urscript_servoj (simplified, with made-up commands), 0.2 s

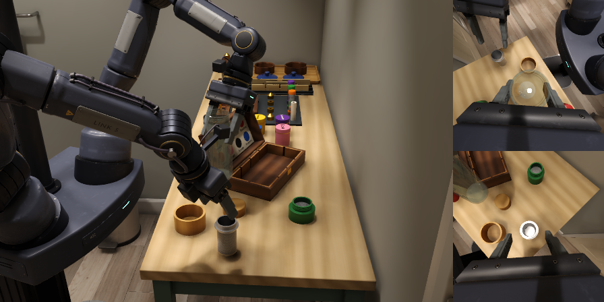R joints 0 29 20 102 -11 39 136, 485 -41 131, 18 43 -89, 92 -39 0, 70. L joints 6 18 11 96 9 74 76, 413 132 202, -17 -51 -84, -95 31 0, 63. Torso joints 512. Base. Camera 813 -777 672, -34 82 -46, 93 37 -2
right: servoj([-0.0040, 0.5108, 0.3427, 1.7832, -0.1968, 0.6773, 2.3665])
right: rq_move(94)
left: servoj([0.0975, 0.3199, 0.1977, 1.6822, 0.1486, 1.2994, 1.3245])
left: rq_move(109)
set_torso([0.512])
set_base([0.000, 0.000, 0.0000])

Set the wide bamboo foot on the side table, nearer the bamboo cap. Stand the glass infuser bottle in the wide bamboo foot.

right: servoj([-0.0186, 0.5431, 0.3289, 1.7779, -0.2071, 0.6509, 2.3752])
left: servoj([0.0749, 0.3194, 0.2052, 1.7065, 0.1526, 1.2707, 1.3489])
left: rq_move(132)
set_base([0.000, 0.000, -0.0003])
